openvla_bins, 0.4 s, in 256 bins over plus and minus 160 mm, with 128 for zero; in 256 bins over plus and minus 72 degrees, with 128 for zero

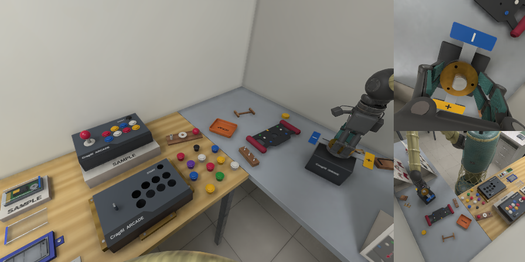R 520 50 625, 0 76 65, 65 -50 58, 74. Base. Camera 575, 0 -76 -65

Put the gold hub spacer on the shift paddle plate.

128 129 129 128 128 128 205 128 128 128
